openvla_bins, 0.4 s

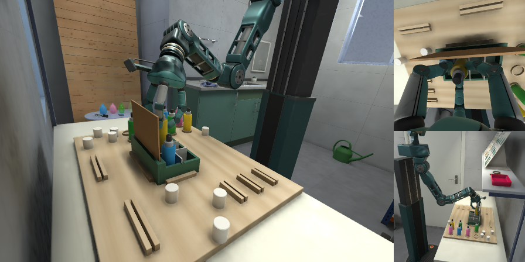R -92 -23 467, -18 97 16, -1 -17 99, 29, tips 0 -23 151, 19 11 152, -20 11 152. Base. Camera 1158, 8 -93 -35

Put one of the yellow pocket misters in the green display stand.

126 155 138 127 126 131 23 128 128 128 128 128 128 128 128 128 128 128 128
